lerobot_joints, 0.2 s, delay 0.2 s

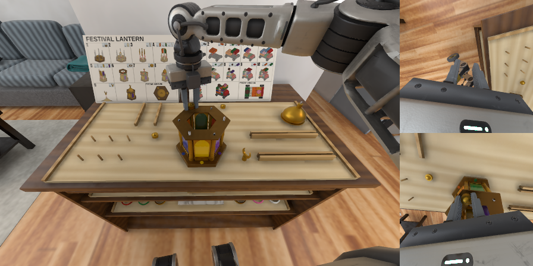R joints 103 15 -98 75 -76 89 -133, 501 -45 162, 0 0 -100, 20 -98 0, 23. L joints 111 96 -90 119 -81 110 -101, 292 425 194, 0 0 -100, 81 -58 0, 30. Torso joints 353. Base. Head -9 46. Camera 120 -13 427, 69 -11 -72, -16 -99 0
{"right_j1.pos": 103.5, "right_j2.pos": 15.2, "right_j3.pos": -98.4, "right_j4.pos": 75.0, "right_j5.pos": -76.1, "right_j6.pos": 88.7, "right_j7.pos": -132.6, "right_grip.pos": 21, "left_j1.pos": 111.2, "left_j2.pos": 96.3, "left_j3.pos": -89.6, "left_j4.pos": 119.4, "left_j5.pos": -81.1, "left_j6.pos": 109.6, "left_j7.pos": -100.9, "left_grip.pos": 27, "t1.pos": 353.1, "forward.pos": 0.0, "left.pos": 0.0, "turn_left.pos": 0.0, "pan.pos": -9.0, "tilt.pos": 45.9}

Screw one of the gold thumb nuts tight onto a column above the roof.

{"right_j1.pos": 106.0, "right_j2.pos": 14.8, "right_j3.pos": -102.3, "right_j4.pos": 75.2, "right_j5.pos": -73.0, "right_j6.pos": 86.1, "right_j7.pos": -78.3, "right_grip.pos": 16, "left_j1.pos": 111.2, "left_j2.pos": 96.3, "left_j3.pos": -89.6, "left_j4.pos": 119.4, "left_j5.pos": -81.0, "left_j6.pos": 109.7, "left_j7.pos": -100.9, "left_grip.pos": 27, "t1.pos": 353.2, "forward.pos": 0.0, "left.pos": 0.0, "turn_left.pos": 0.0, "pan.pos": -9.0, "tilt.pos": 45.9}
